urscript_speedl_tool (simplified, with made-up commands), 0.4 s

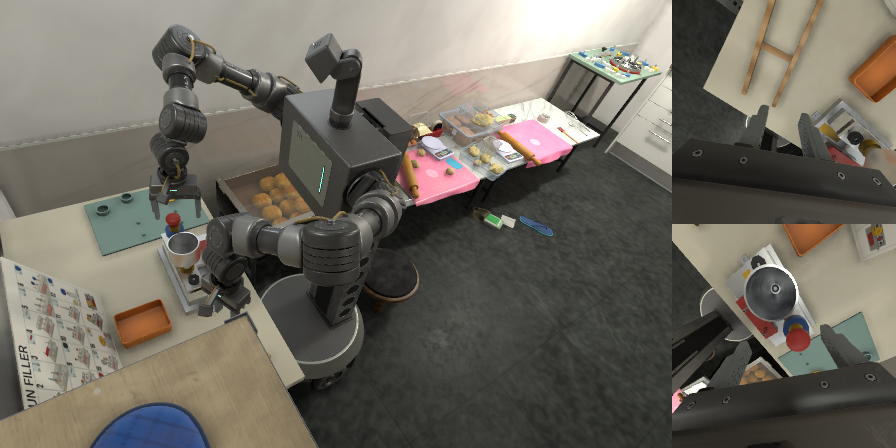R -290 840 794, 0 100 0, -97 0 -23, 93. L -116 916 549, 0 100 0, -85 0 53, 41. Base. Camera 1118, 12 71 70, 99 -17 0

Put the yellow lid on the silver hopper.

right: speedl(in_tool([-0.205, 0.041, 0.110, -0.01, 0.01, 0.00]), a=5)
right: rq_move(70)
left: speedl(in_tool([0.000, 0.000, 0.000, 0.00, 0.00, 0.00]), a=5)
left: rq_move(161)
set_base([0.000, 0.000, 0.000])
